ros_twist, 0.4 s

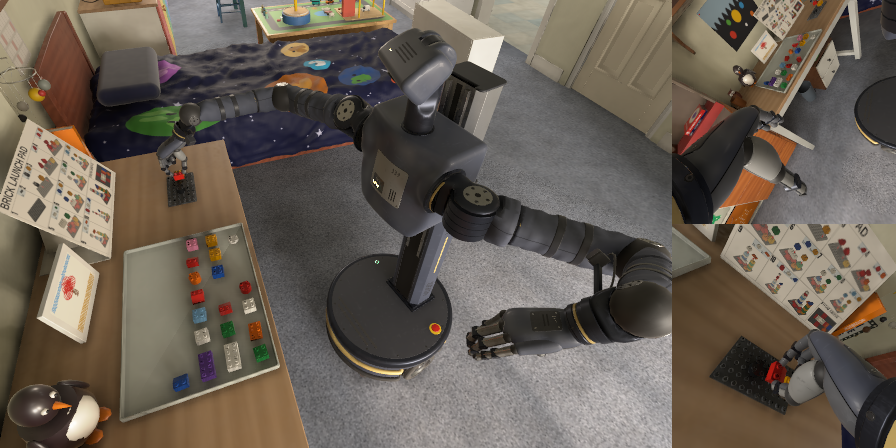R 561 -590 73, 0 1 -100, 98 -22 0, 15, tips 15 24 124, 16 64 125, 7 45 62, -10 43 56, -22 42 51. L 223 470 284, 0 0 -100, -71 70 0, 96, tips 15 12 123, 21 -106 124, 4 -106 125, -13 -107 122, -28 -104 102. Base. Camera 635 535 902, -37 -56 -74, -84 54 2

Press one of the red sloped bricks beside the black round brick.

right_twist: {linear: {x: 0.002, y: -0.017, z: -0.030}, angular: {x: -0.01, y: 0.00, z: -0.01}}
right_gripper: {position: 0.001}
right_thumb: {thumb_x: 0.000, thumb_y: 0.000, thumb_z: 0.000}
right_index: {index_x: 0.000, index_y: 0.000, index_z: 0.000}
right_middle: {middle_x: 0.000, middle_y: 0.000, middle_z: 0.000}
right_ring: {ring_x: 0.000, ring_y: 0.000, ring_z: 0.000}
right_little: {little_x: 0.000, little_y: 0.000, little_z: 0.000}
left_twist: {linear: {x: 0.000, y: 0.000, z: 0.000}, angular: {x: 0.00, y: 0.00, z: 0.00}}
left_gripper: {position: 0.096}
left_thumb: {thumb_x: 0.000, thumb_y: 0.000, thumb_z: 0.000}
left_index: {index_x: 0.000, index_y: 0.000, index_z: 0.000}
left_middle: {middle_x: 0.000, middle_y: 0.000, middle_z: 0.000}
left_ring: {ring_x: 0.000, ring_y: 0.000, ring_z: 0.000}
left_little: {little_x: 0.000, little_y: 0.000, little_z: 0.000}
cmd_vel: {linear: {x: 0.000, y: 0.000}, angular: {z: 0.000}}
